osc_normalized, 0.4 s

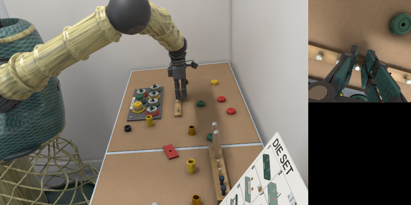R 716 -30 39, -1 0 -100, -24 -97 0, 18. Base. Camera 448 -1187 676, 10 87 -49, 97 -19 -13

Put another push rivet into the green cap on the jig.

[-0.001, -0.003, 0.014, 0.000, 0.000, 0.000, 1.00, 0.000, 0.000, 0.000]
